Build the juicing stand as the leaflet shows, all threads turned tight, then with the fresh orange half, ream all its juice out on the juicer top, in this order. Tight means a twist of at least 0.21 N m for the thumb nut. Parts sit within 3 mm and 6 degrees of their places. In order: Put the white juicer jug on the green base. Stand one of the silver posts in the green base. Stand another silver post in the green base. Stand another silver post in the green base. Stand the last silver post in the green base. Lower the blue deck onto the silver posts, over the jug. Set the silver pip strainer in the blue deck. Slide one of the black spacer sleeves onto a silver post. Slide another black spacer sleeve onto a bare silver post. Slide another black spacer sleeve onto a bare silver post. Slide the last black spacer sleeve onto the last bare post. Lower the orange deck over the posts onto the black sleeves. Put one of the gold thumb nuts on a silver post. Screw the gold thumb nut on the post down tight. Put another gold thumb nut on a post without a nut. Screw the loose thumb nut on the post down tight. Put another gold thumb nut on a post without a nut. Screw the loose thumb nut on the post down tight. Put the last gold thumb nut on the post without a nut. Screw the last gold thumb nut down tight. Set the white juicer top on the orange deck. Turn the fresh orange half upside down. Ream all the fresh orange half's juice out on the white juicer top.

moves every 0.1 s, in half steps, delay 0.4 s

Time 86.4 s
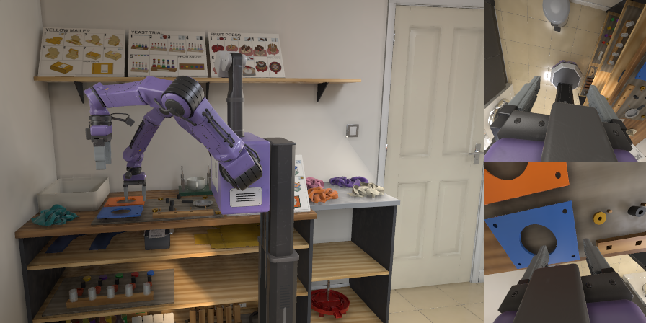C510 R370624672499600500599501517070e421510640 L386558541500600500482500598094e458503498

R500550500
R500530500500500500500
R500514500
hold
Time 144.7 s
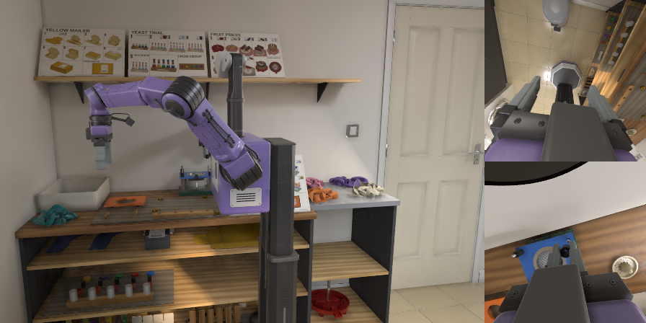C510 R445593803497594533600500508018e448522702 L386558541500600500482500598094e458503498

hold
hold
hold
hold
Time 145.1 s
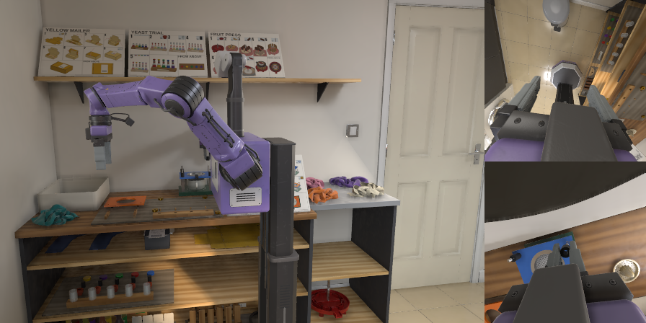C510 R445596804497594534600500508018e447525704 L386558541500600500482500598094e458503498

hold
hold
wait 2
R500514500
R500526500
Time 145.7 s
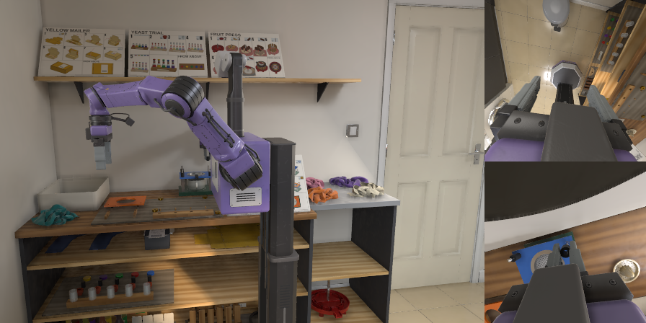C510 R445596804497594534600500508018e447525704 L386558541500600500482500598094e458503498

R502536501
R502534501
R502530501
R500524500
R498514499
R498506499
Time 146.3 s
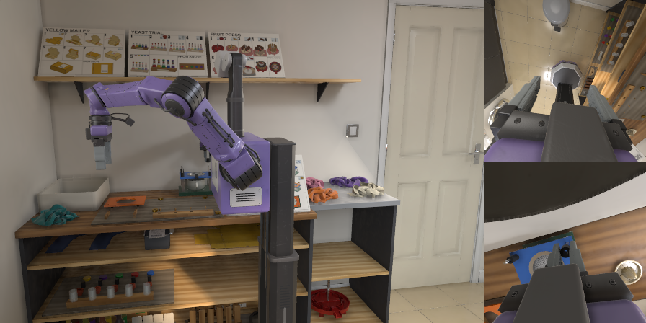C510 R445599804497594534600500508018e447526704 L386558541500600500482500598094e458503498

hold
hold
hold
R501512498
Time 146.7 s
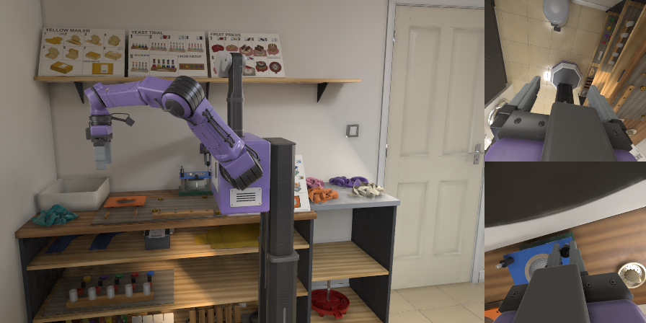C510 R445604804497594534600500508018e447528705 L386558541500600500482500598094e458503498

R501526498
R501538498
R501546498
R500546504
R500530504
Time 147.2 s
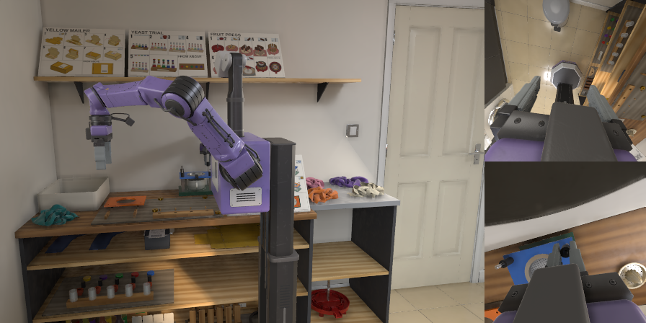C510 R445605804497594534600500508018e447528705 L386558541500600500482500598094e458503498

R500514500
hold
hold
R500500500
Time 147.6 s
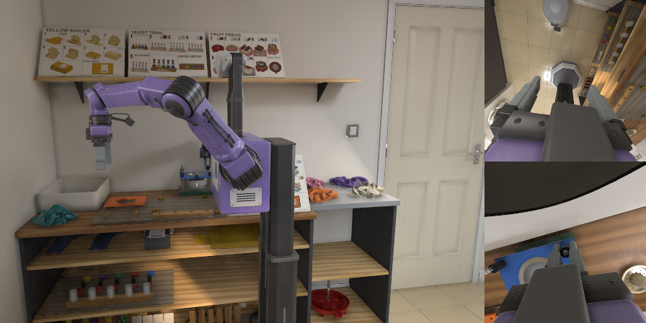C510 R445612804497594534600500508018e447531707 L386558541500600500482500598094e458503498

hold
R500500500500500500514
hold
hold
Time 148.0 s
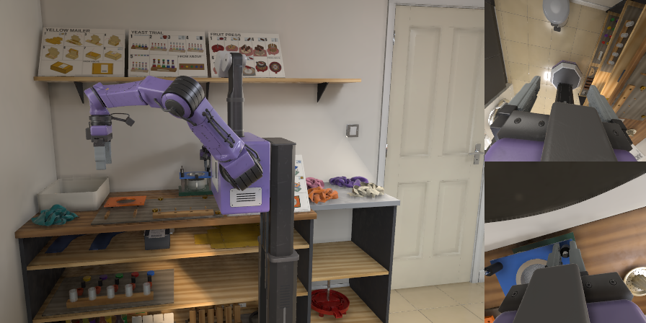C510 R445613804497594534600500508018e447532707 L386558541500600500482500598094e458503498

hold
R500496500
R500478500
R499452497
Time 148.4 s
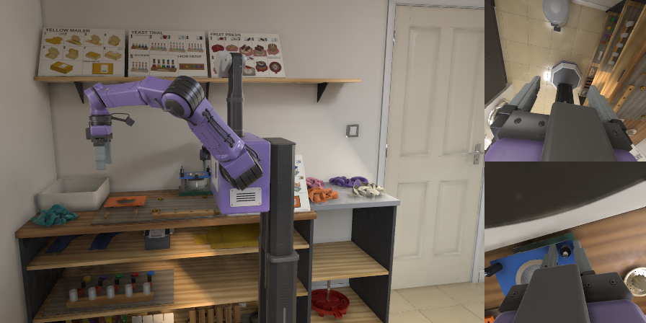C510 R445614804497594534600500508032e447532707 L386558541500600500482500598094e458503498

R491424490
R480410476498498499507
R454432448494498500500
R429464425490498498507e456456445
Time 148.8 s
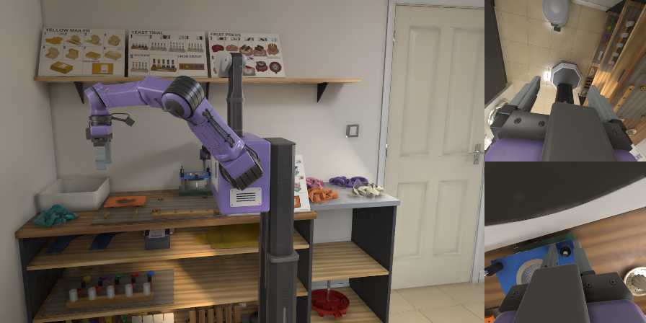C510 R445613804497594534600500508032e447531707 L386558541500600500482500598094e458503498

R413490407488498497500e446462438
R408500403488496497506e444468436
R407504401487496499500
R410504400487496499506
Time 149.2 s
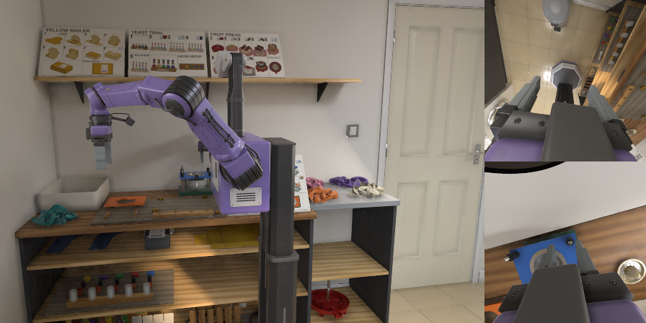C510 R442599800497594533600500509039e445523702 L386558541500600500482500598094e458503498

R410506400487498499500
R409510401487498499505
R407518401487496499500
R406524402486496498500
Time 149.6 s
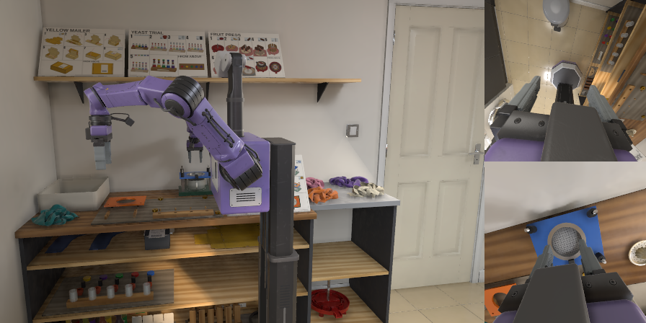C510 R426598784497596527599500511052e436517690 L386558541500600500482500598094e458503498

R410528404487496499500e464506452
R412532405487498499507
R414538406489498500500
R414542406487496499500
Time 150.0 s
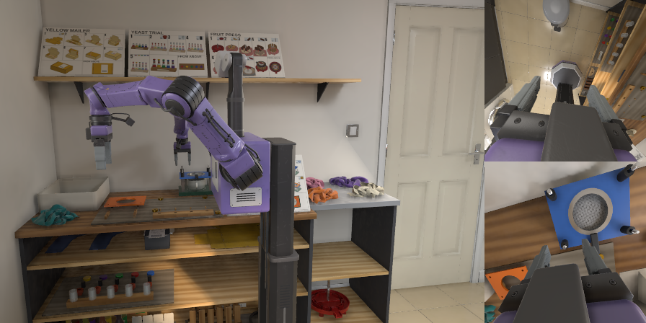C510 R410599767497598521599500512063e429514680 L386558541500600500482500598094e458503498

R415546408490496498500
R416550411490496498500
R418554412489498500500
R418554412489498500500e468538474
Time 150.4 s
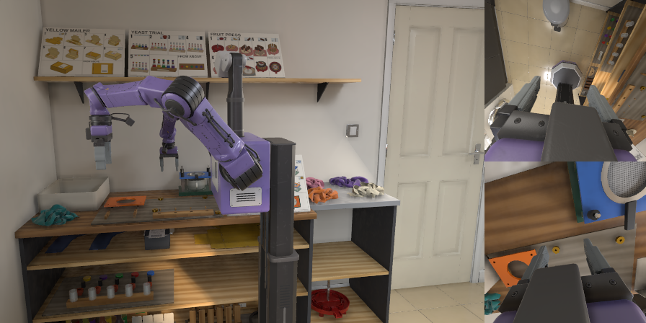C510 R394605750498599513599500514070e423515671 L386558541500600500482500598094e458503498

R421552415489498500500e469540476
R425548419490496498500e471540477
R441538434492498499500
R457528452494498500500
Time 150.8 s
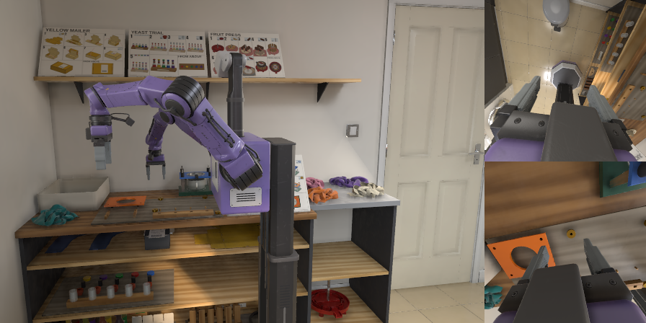C510 R381612736499600508599499516070e417519666 L386558541500600500482500598094e458503498

R477516473
hold
hold
hold
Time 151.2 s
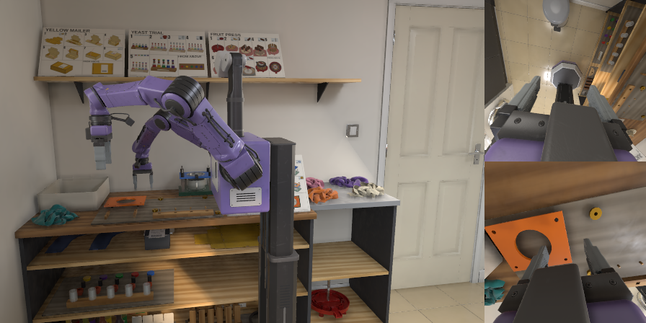C510 R366622720500600502598499517070e412526662 L386558541500600500482500598094e458503498

hold
R500500500
hold
hold
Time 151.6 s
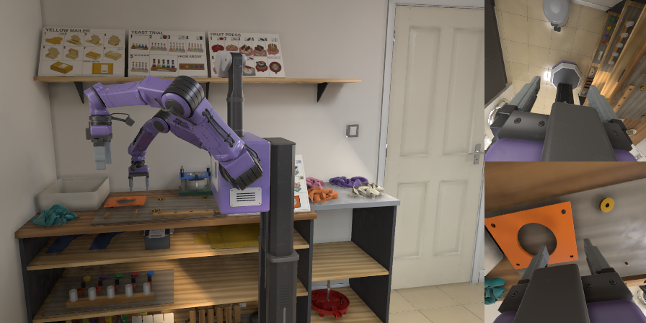C510 R363624716500600500598500518070e411528661 L386558541500600500482500598094e458503498

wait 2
R500522500
R500546500
R502562501
R501562503
R500558500
R500548500
R501532498
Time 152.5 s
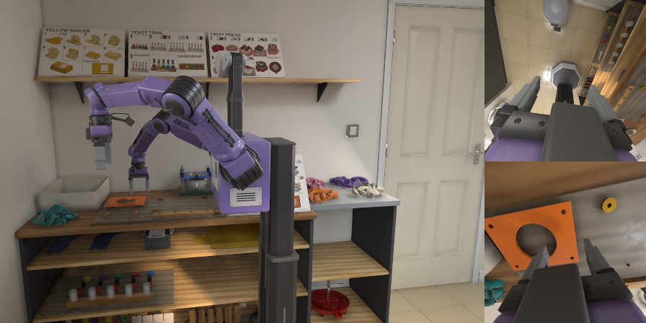C510 R363628716500600500598500518070e410530662 L386558541500600500482500598094e458503498

R500514500
hold
hold
R500500500499500502460
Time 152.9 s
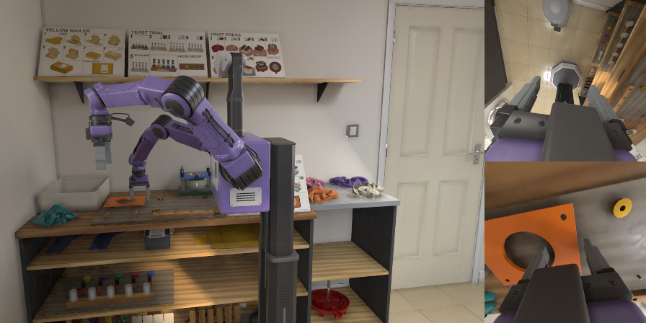C510 R363638716501600500598499518070e409536664 L386558541500600500482500598094e458503498

R500500500499500502460
R500500500500500500460
R500498500500500500490
R500496500500500500490
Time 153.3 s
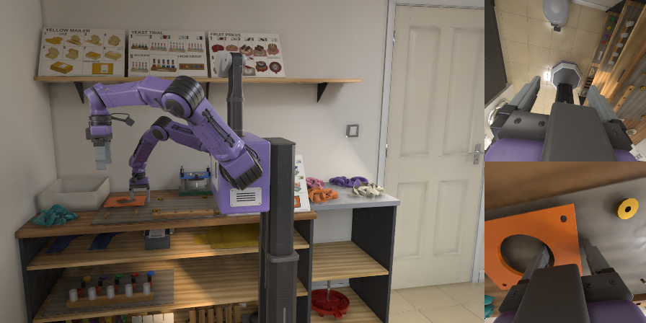C510 R363640716500600500598500518070e408538664 L386558541500600500482500598094e458503498

R502476501500500500490
R508450506e508470490
R528428522
R551416543
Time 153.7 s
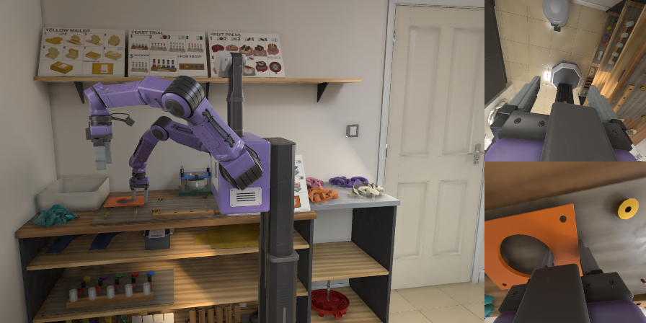C510 R363640716500600500598500518048e408537664 L386558541500600500482500598094e458503498

R572416560
R582420569
R585424572
R585424572e539452525
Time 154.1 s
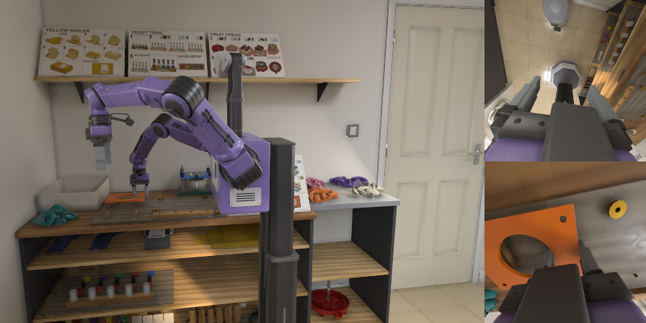C510 R363635717500600500598500518048e410533663 L386558541500600500482500598094e458503498

R587426573e539460527
R588430574
R591438577
R595446579500502500500
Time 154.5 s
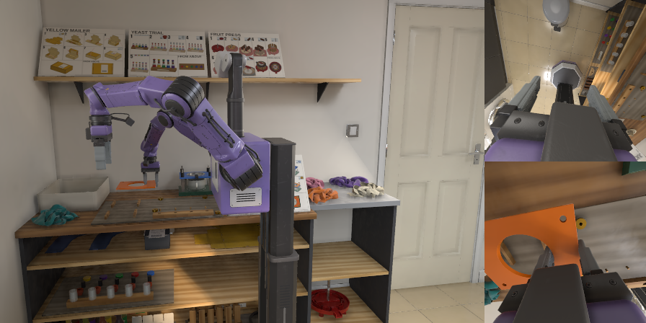C510 R377619729500600500598500518048e417522668 L386558541500600500482500598094e458503498

R596454581
R598462582
R599472585
R599482585e539510557
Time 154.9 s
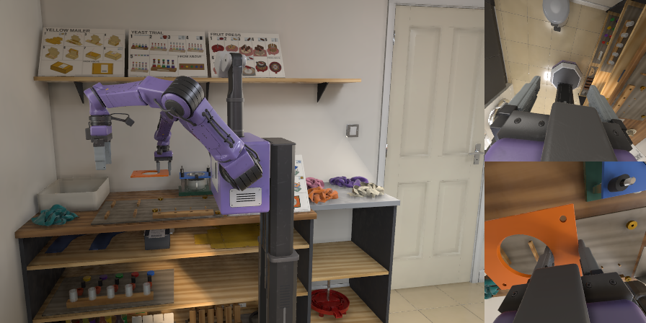C510 R393607742500600500598500518048e424515673 L386558541500600500482500598094e458503498

R601490585e540518560
R601496585e542524561
R603500586
R601502585
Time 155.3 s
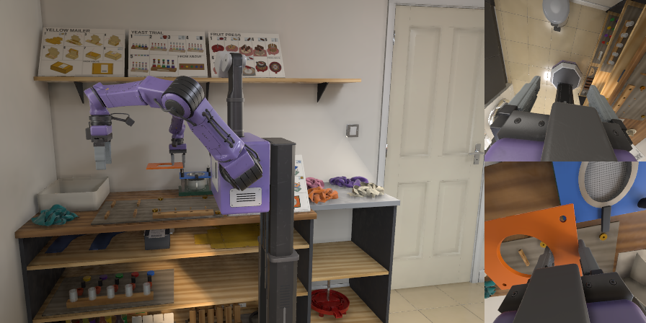C510 R410600757500600500598500517048e432513682 L386558541500600500482500598094e458503498

R598508582
R590514576e544554560
R566526556e525554545
R540532534e510542528
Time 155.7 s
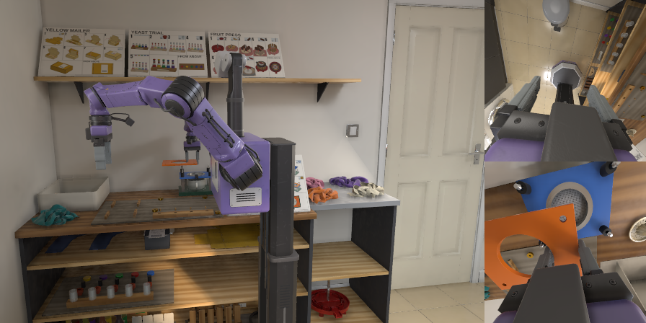C510 R428599772500600499598500517048e440517694 L386558541500600500482500598094e458503498

R516526513
hold
hold
hold
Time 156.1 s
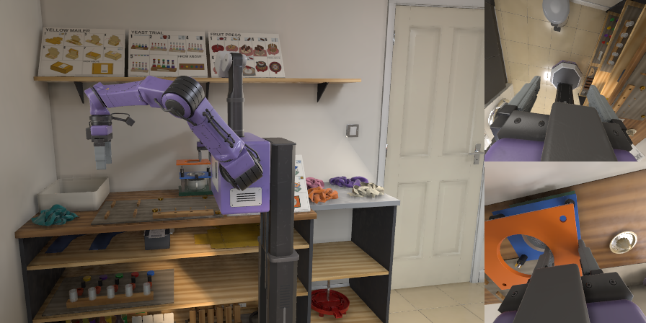C510 R444601786500600499598500517048e448526705 L386558541500600500482500598094e458503498

hold
hold
hold
R500498500
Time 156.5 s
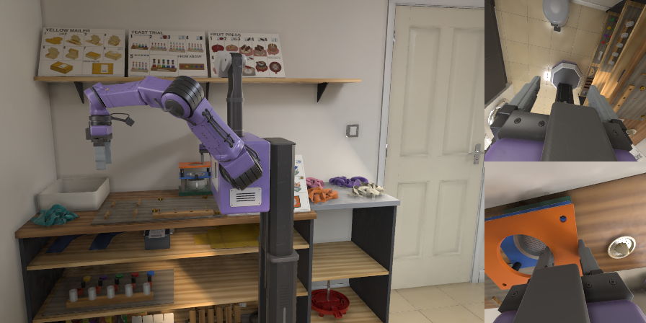C510 R446605787500600500598500517048e448529706 L386558541500600500482500598094e458503498

hold
hold
R499504502
R501510503501498503500
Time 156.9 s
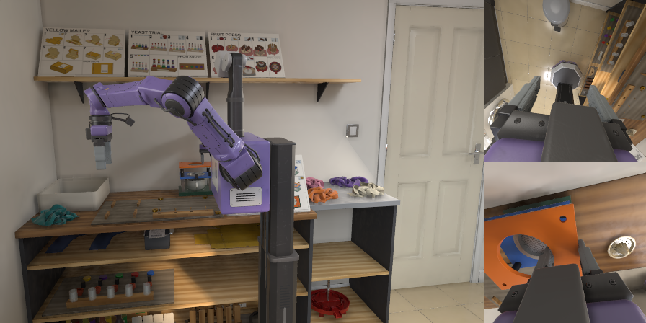C510 R446605787500600500599500517048e448529706 L386558541500600500482500598094e458503498

R501510503
hold
hold
hold
hold
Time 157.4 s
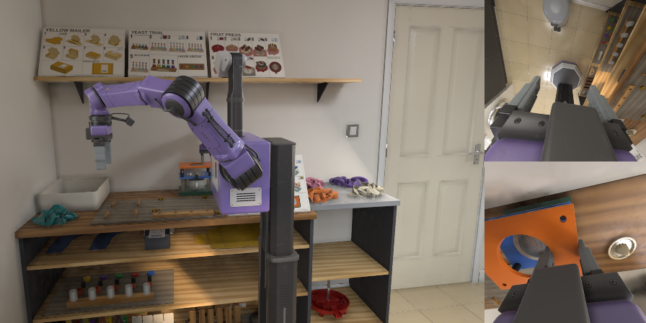C510 R446606788500600500598500518048e449530707 L386558541500600500482500598094e458503498

hold
R500508500
R500516500
R500522500
R500522500
R499520497
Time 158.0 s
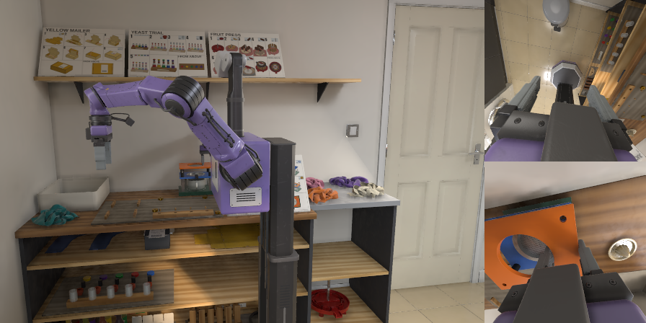C510 R446606788499600500598500518048e449530707 L386558541500600500482500598094e458503498

R499518497
R499516497
hold
hold
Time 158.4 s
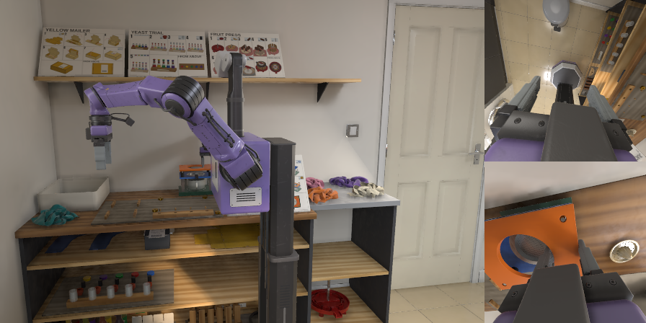C510 R446610788500600500598500518048e449531707 L386558541500600500482500598094e458503498

hold
hold
R501494498500500500510
R500488500500500500505
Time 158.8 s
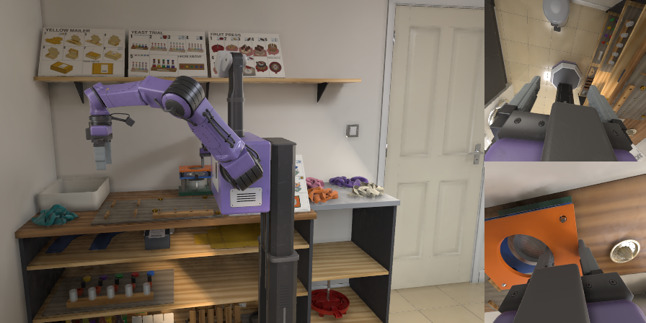C510 R446610788500600500598500518048e449532708 L386558540500600500482500598094e458503498

R497488501
R496492500
R495498496
R495498491
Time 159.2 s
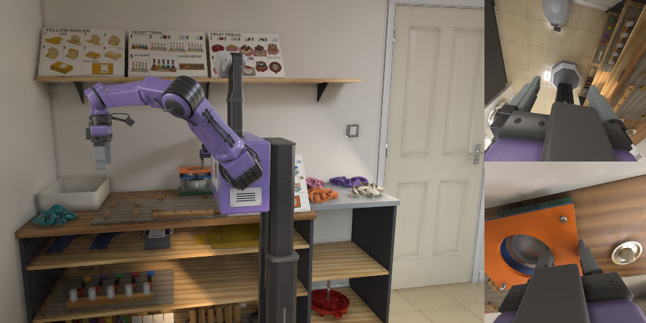C510 R446612788500600500598500518058e448532708 L386558541500600500482500598094e458503498

R498498490
R499498491
R505500493
R507500499
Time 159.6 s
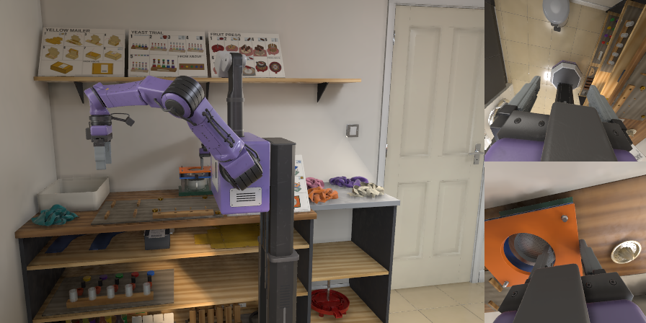C510 R446611788500600500598500518053e448531707 L386558541500600500482500598094e458503498

R510500502
R511500505
R508500508
R504500512
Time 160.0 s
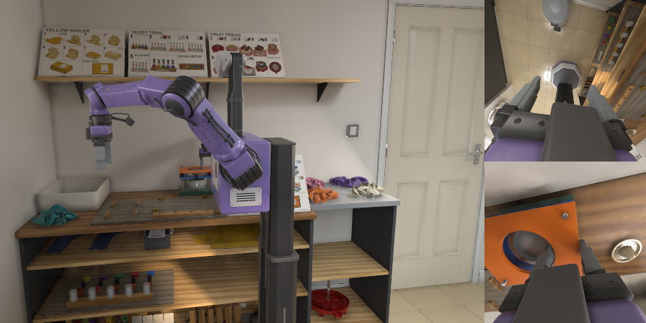C510 R445611787500600501598500518053e448530706 L386558541500600500482500598094e458503498

R501500513
R498500514
R494500508
R492500503
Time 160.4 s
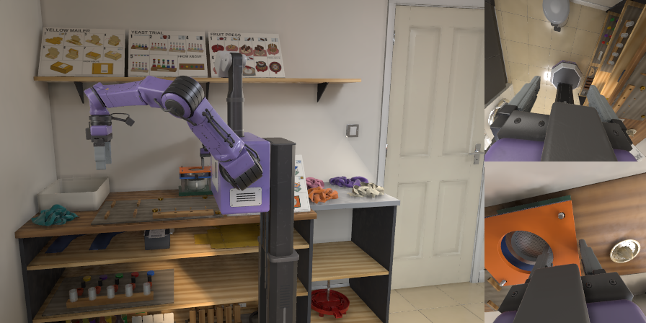C510 R447611787499600500598500518053e448530707 L386558541500600500482500598094e458503498

R489500500
R488498497
R494498493
R500498489
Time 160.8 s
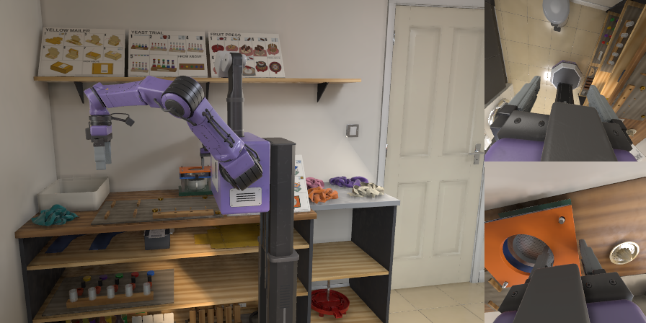C510 R447611789500600500598500518053e450533708 L386558541500600500482500598094e458503498

R506500492
R507500494
hold
hold
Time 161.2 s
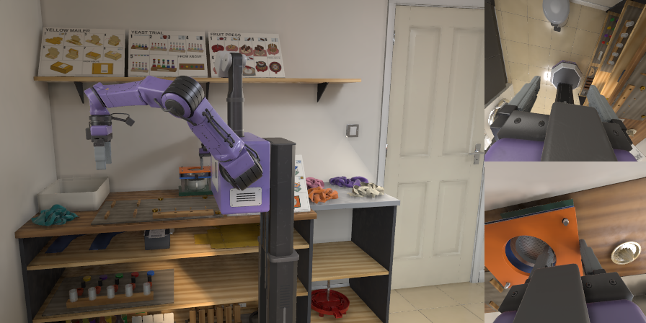C510 R445611789500600500598500518053e449533708 L386558541500600500482500598094e458503498

hold
R500500500500500500515
hold
hold
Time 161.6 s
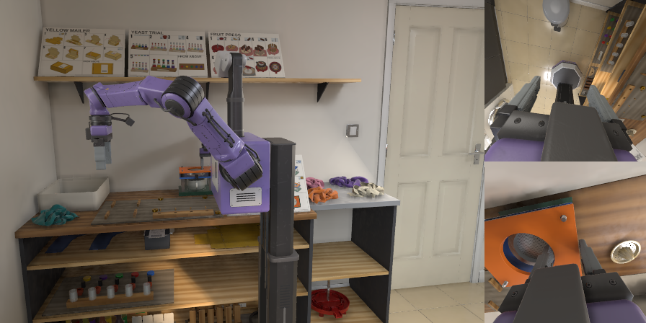C510 R446611788500600501598500518053e449531707 L386558541500600500482500598094e458503498

hold
R500496500
R502478501
R501456498
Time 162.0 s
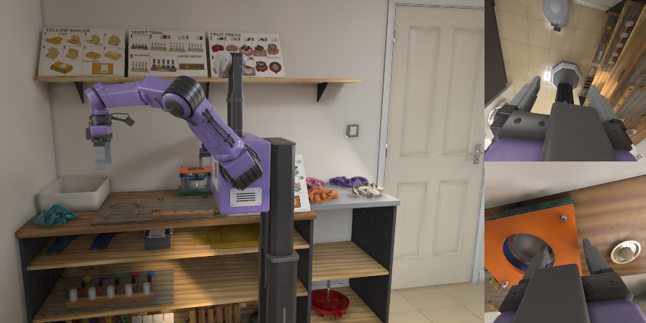C510 R446611788500600500598500518068e449531707 L386558541500600500482500598094e458503498

R501432487502496501500
R500424470504492502489
R498440443512482503500
R500470418517474505488e462408410
R500496400521466507500
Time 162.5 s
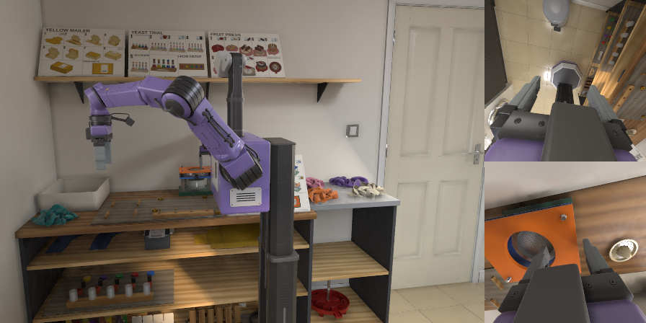C510 R446608788499600501598500518068e449530707 L386558541500600500482500598094e458503498

R499508398521464507494
R499520398519466506500
R498534400518468508500e501446425
R498550402516468509500e495464439
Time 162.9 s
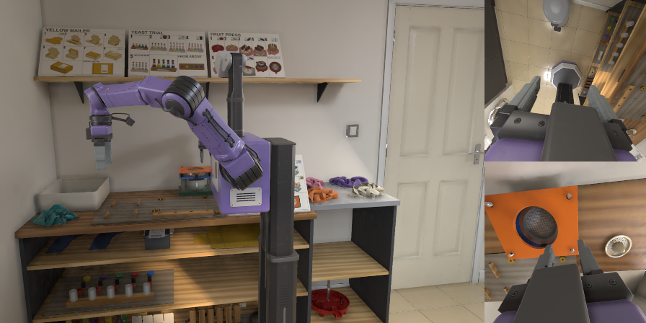C510 R446597778496600508596501530048e445516696 L386558541500600500482500598094e458503498

R497562408516470509500e490480457
R497576419514472508500e492494484
R499586430512474507500e495506507
R500594448508482506500e488524530
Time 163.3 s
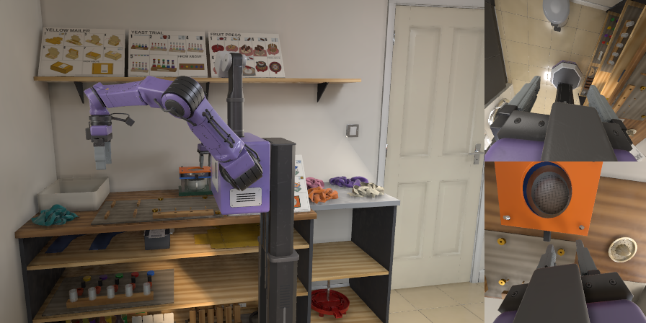C510 R445601760488597520587500549042e443503680 L386558541500600500482500598094e458503499

R501596466e479540541
R501582481e482542544
R501562492
R501534498
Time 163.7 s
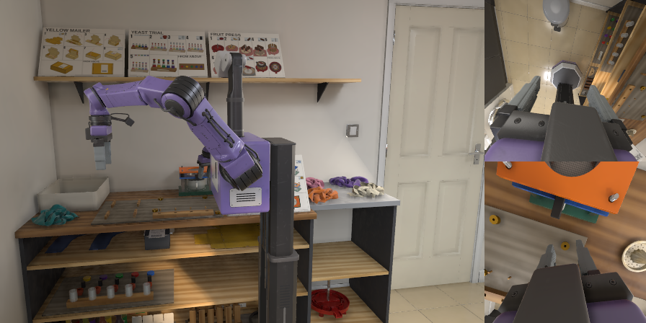C510 R445615746480594526578500563042e442501676 L386558541500600500482500598094e458503498

hold
hold
hold
hold
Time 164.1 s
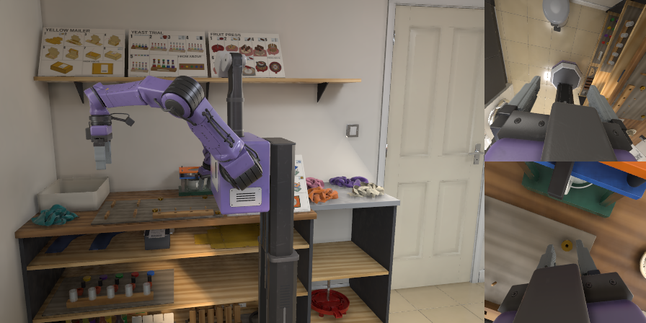C510 R445629743478594526576500564042e439508683 L386558541500600500482500598094e458503498

hold
R500500500
hold
hold
hold
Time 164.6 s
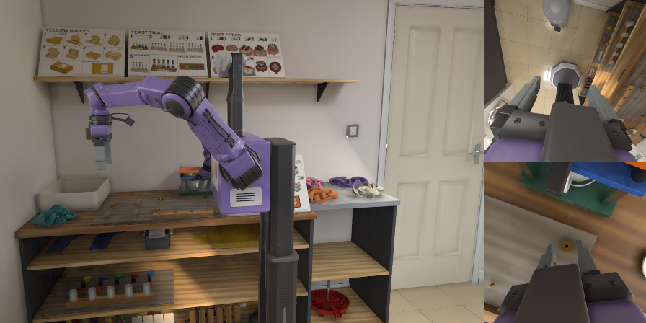C510 R445630743478594526576500564042e439508684 L386558541500600500482500598094e458503498

R500522500500498500500
R500544500
R500556500
R502550501
R502532501
R501514498
